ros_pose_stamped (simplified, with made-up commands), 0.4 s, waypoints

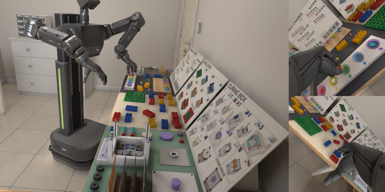R 519 -485 167, 0 0 -100, 87 49 0, 81, tips 13 -10 103, 18 89 104, 3 90 105, -11 90 102, -24 88 86. L 427 61 67, 0 0 -100, -94 -34 0, 3, tips 12 -25 105, 14 -46 106, 5 -36 60, -8 -34 53, -17 -33 48. Base. Camera 1171 -1316 515, -39 85 -36, 90 44 8
right_pose: {position: {x: 0.5191, y: -0.4848, z: 0.1667}, orientation: {x: 0.503, y: 0.865, z: 0.001, w: 0.000}}
right_gripper: {position: 0.0806}
right_thumb: {thumb_x: 0.0126, thumb_y: -0.0104, thumb_z: 0.1033}
right_index: {index_x: 0.0177, index_y: 0.0890, index_z: 0.1043}
right_middle: {middle_x: 0.0033, middle_y: 0.0896, middle_z: 0.1053}
right_ring: {ring_x: -0.0105, ring_y: 0.0899, ring_z: 0.1022}
right_little: {little_x: -0.0237, little_y: 0.0879, little_z: 0.0857}
left_pose: {position: {x: 0.4273, y: 0.0611, z: 0.0666}, orientation: {x: 0.817, y: -0.577, z: 0.000, w: 0.002}}
left_gripper: {position: 0.0032}
left_thumb: {thumb_x: 0.0125, thumb_y: -0.0252, thumb_z: 0.1052}
left_index: {index_x: 0.0137, index_y: -0.0457, index_z: 0.1061}
left_middle: {middle_x: 0.0048, middle_y: -0.0362, middle_z: 0.0600}
left_ring: {ring_x: -0.0080, ring_y: -0.0337, ring_z: 0.0533}
left_little: {little_x: -0.0174, little_y: -0.0328, little_z: 0.0482}
base: {forward: 0.0000, left: 0.0000, turn_left: 0.000}

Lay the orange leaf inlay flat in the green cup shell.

right_pose: {position: {x: 0.5193, y: -0.4848, z: 0.1665}, orientation: {x: 0.503, y: 0.865, z: 0.001, w: 0.000}}
right_thumb: {thumb_x: 0.0125, thumb_y: -0.0103, thumb_z: 0.1033}
left_pose: {position: {x: 0.4296, y: 0.0623, z: 0.0446}, orientation: {x: 0.810, y: -0.586, z: 0.002, w: 0.001}}
left_gripper: {position: 0.0000}
left_thumb: {thumb_x: 0.0125, thumb_y: -0.0309, thumb_z: 0.1043}
left_index: {index_x: 0.0140, index_y: -0.0443, index_z: 0.1046}
left_middle: {middle_x: 0.0048, middle_y: -0.0362, middle_z: 0.0604}
left_ring: {ring_x: -0.0081, ring_y: -0.0338, ring_z: 0.0536}
left_little: {little_x: -0.0172, little_y: -0.0328, little_z: 0.0486}
base: {forward: -0.0001, left: 0.0000, turn_left: 0.000}
